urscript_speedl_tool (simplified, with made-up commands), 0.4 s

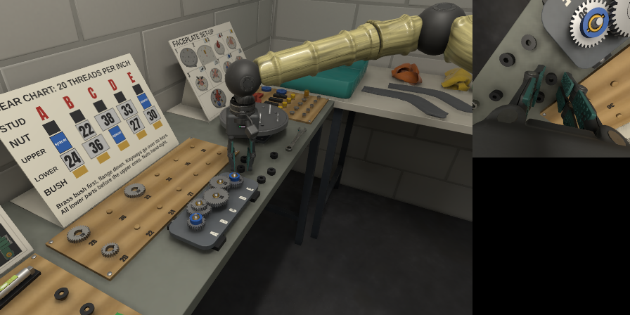R 19 482 749, 0 100 0, -100 0 -3, 33. Camera 509, 1 53 85, 100 -1 0

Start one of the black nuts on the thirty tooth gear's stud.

speedl(in_tool([0.001, -0.001, 0.021, 0.00, 0.00, 0.00]), a=5)
rq_move(180)
